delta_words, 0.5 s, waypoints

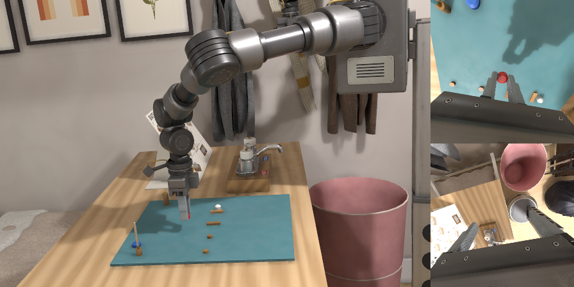R 290 165 1919, 1 100 0, 99 -1 -14, 110. L -134 516 1203, -1 100 0, 14 0 99, 23. Base. Camera 575, -3 26 96, 99 10 0

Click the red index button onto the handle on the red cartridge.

R down 1 away 1 tipaway 0 L right 102 up 62 away 171 tipaway 0 close 10 B500500500
